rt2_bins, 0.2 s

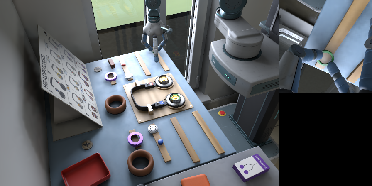R 337 -312 19, -1 0 -100, 96 -28 -1, 21, tips 0 -21 156, 115 0 146, 0 19 155, -115 0 146. Camera 716 716 768, -19 -69 -70, -95 31 -5

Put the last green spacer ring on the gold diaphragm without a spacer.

0 128 128 131 128 128 128 246 128 129 128 125 128 130 128 126 127 131 128 130
